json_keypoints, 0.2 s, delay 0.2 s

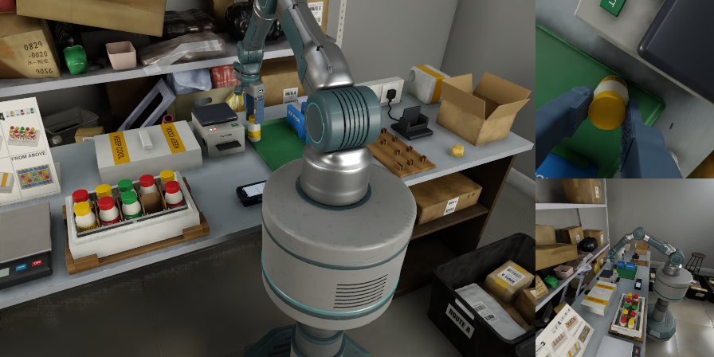R 691 49 92, 0 0 -100, 91 41 0, 37. Base. Camera -651 340 790, 79 -21 -58, -25 -97 1
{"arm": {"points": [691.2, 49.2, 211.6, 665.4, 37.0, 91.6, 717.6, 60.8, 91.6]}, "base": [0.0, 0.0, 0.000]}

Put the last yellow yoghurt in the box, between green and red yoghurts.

{"arm": {"points": [690.9, 48.8, 266.5, 668.6, 38.2, 146.5, 713.8, 58.8, 146.5]}, "base": [0.1, 0.0, 0.000]}
